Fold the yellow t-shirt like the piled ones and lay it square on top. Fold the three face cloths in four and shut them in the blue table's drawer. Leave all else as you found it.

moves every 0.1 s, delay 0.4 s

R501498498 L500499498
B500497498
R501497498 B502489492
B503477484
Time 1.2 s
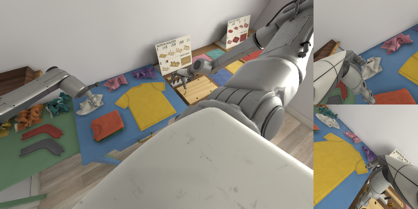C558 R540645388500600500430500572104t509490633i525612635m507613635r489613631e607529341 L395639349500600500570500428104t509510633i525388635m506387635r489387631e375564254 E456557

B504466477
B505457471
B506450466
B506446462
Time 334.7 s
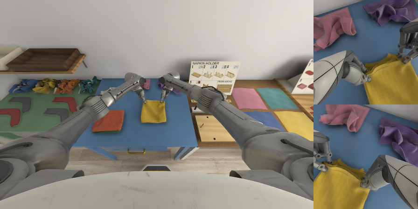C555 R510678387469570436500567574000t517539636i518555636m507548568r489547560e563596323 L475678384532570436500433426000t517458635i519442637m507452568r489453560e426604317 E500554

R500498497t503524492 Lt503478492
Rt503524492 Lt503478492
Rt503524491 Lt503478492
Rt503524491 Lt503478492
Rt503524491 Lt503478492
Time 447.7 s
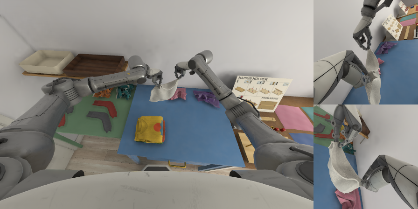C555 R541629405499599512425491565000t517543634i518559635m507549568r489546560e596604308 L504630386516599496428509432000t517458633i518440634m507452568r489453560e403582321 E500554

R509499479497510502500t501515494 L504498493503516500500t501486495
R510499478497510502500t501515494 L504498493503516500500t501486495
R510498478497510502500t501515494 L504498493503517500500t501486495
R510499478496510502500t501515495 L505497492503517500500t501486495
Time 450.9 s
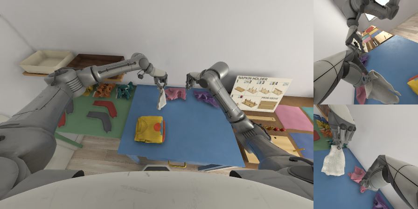C555 R553629378490600500460496592000t517542635i519555635m507547576r489544568e607618286 L509629379514599499401514498000t517458634i518440635m507452568r489453560e409574327 E500554

Rm500500502 Lt501485494
Ri500501500r500500501 Lt501485494
Rt501506498i500497499m500500499r500500499 Lt501485494
Rm500500497r500500498 Lt501485494
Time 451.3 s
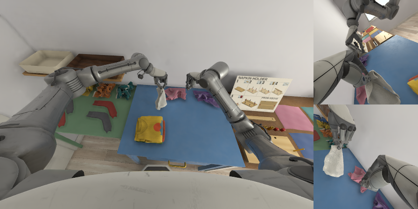C555 R553629378490600500460496592000t517542635i519554635m507547578r489544569e607618286 L509629379514599499401514498000t517458634i517440635m507452568r489453560e409574327 E500554

Rt501504499i500500499 Lt501485494
Lt501485494
Lt501485494
Rt501503499i500502500m500500501r500500501 Lt501485494
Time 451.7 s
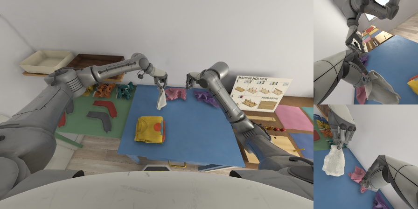C555 R553629378490600500460496592000t517542634i519555635m507547578r489544569e607618286 L509629379514599499401514498000t517458634i518440634m507452568r489453560e409574327 E500554

Lt501484494
Rm500500502 Lt501484494
Rr500500501 Lt501484494
Lt501485494
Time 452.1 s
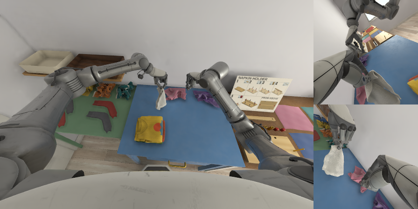C555 R553629378490600500460496592000t517542635i519554635m507547576r489544568e607618286 L509629379514599499401514498000t517458634i518441634m507452568r489453560e409574327 E500554

Lt501485494
Lt501484494
Lt501484494
Lt501484494
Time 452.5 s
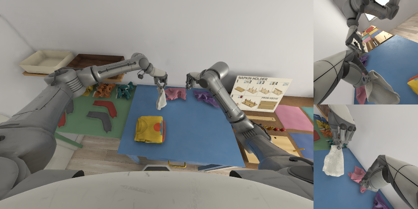C555 R553629378490600500460496592000t517541635i519554635m507547578r489544569e607618286 L509629379514599499401514498000t517458634i518441634m507452568r489453560e409574327 E500554

Lt501484494
Lt501484494
Rt501503498 Lt501484494
Lt501484494
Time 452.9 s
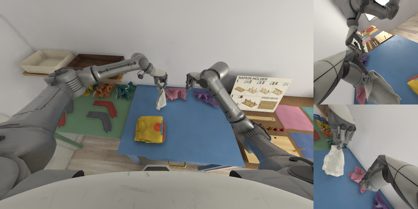C555 R553629378490600500460496592000t517541635i519554635m507547578r489544569e607618286 L509629379514599499401514498000t517458634i518441634m507452568r489453560e409574327 E500554

Rt501504498m500500499 Lt501484494
Rt501505499i500500499m500500498r500500498 Lt501484494
Rt501505499m500500497 Lt501484494
Ri500501500r500500497 Lt501484494
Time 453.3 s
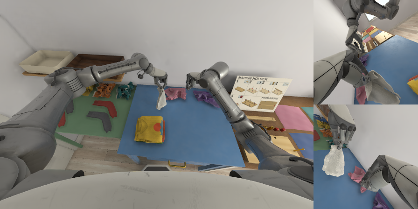C555 R553629378490600500460496592000t517541634i519554635m507547578r489544569e607618286 L509629379514599499401514498000t517458634i518441634m507452568r489453560e409574327 E500554

Ri500501500m500500498 Lt501484494
Rr500501499 Lt501484494
Rr500501499 Lt501484494 B499495499
Lt501484494 B497485497
Ri500502500 Lt501485494 B494472494
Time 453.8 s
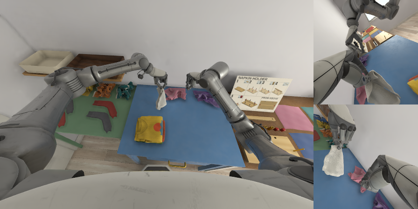C555 R553629378490600500460496592000t517541634i519553635m507547575r489544567e607618286 L509629379514599499401514498000t517458634i518441634m507452568r489453560e409574327 E500554

Ri500502500 Lt501485494 B491460491
Rt501504498i500502500 Lt501484494 B488450489
Ri500502500 Lt501484494 B487444488
Ri500502500 Lt501484494 B486440487
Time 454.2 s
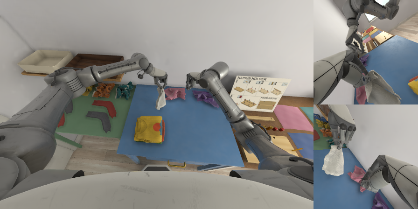C555 R554629378491600500460496592000t517541634i519554635m507547574r489545565e609618285 L510629379515599499401515498000t517458634i518441634m507452568r489453560e411574327 E500554

Ri500502500 Lt501485494 B485439487
Ri500502500 Lt501485494 B486440487
Ri500502500 Lt501485494 B487444487
R499499499i500502500 Lt501484495 B489452489
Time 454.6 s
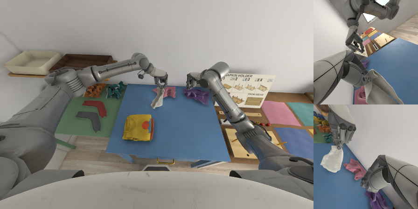C555 R553629378490600500461496592000t517541634i519554635m507547574r489545565e607618285 L510629379514599499401514498000t517458634i518441634m507452568r489453560e409574327 E500554

Ri500502500 Lt501484495 B491462491
Ri500502500 Lt501484494 B494473494
Ri500502500 Lt502485494i503515494 B497486497
Lt502485494
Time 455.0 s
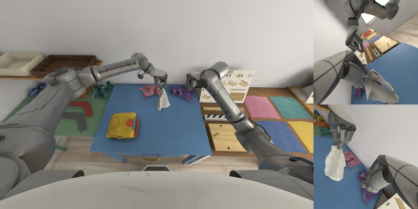C555 R553629378490600501460496592000t517541633i519554635m507547574r489545565e606618286 L509629379514599499401514498000t517458634i518441634m507452568r489453560e408574327 E500554

Lt502485494
Lt501485494
Lt501485494
Lt501485494
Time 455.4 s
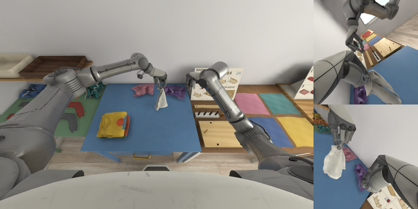C555 R552629379490599501460495592000t517541633i520554635m507547574r489545565e604618287 L508629380514599499401514498000t517458634i517440635m507452568r489453560e406574327 E500554

Ri500503500 Lt501484494
Ri500503500 Lt501484494
Rt501503499i500503500 Lt501484494
Ri500502500 Lt501485494
